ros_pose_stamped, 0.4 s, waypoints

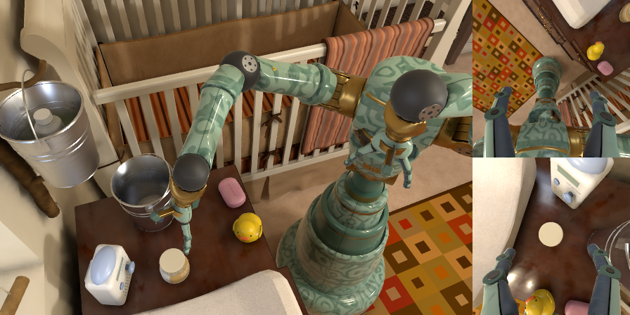R 529 -359 162, 35 -14 -93, -38 -92 0, 82, tips 0 -47 96, 0 46 97. L 353 -39 364, 0 0 -100, -1 -100 0, 83, tips 0 50 96, 0 -49 97. Camera 778 -89 868, -55 -27 -79, -45 89 0
right_pose: {position: {x: 0.5287, y: -0.3591, z: 0.1618}, orientation: {x: 0.962, y: -0.192, z: 0.188, w: 0.037}}
right_gripper: {position: 0.0824}
right_thumb: {thumb_x: 0.0000, thumb_y: -0.0469, thumb_z: 0.0965}
right_index: {index_x: 0.0000, index_y: 0.0464, index_z: 0.0968}
left_pose: {position: {x: 0.3534, y: -0.0395, z: 0.3641}, orientation: {x: 1.000, y: -0.003, z: -0.001, w: 0.001}}
left_gripper: {position: 0.0832}
left_thumb: {thumb_x: 0.0000, thumb_y: 0.0497, thumb_z: 0.0964}
left_index: {index_x: 0.0000, index_y: -0.0493, index_z: 0.0967}

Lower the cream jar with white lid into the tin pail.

right_pose: {position: {x: 0.5347, y: -0.3611, z: 0.0987}, orientation: {x: 0.977, y: -0.153, z: 0.148, w: 0.021}}
right_gripper: {position: 0.0821}
right_thumb: {thumb_x: 0.0000, thumb_y: -0.0462, thumb_z: 0.0961}
right_index: {index_x: 0.0000, index_y: 0.0462, index_z: 0.0964}
left_pose: {position: {x: 0.3534, y: -0.0392, z: 0.3643}, orientation: {x: 1.000, y: -0.002, z: 0.000, w: 0.001}}
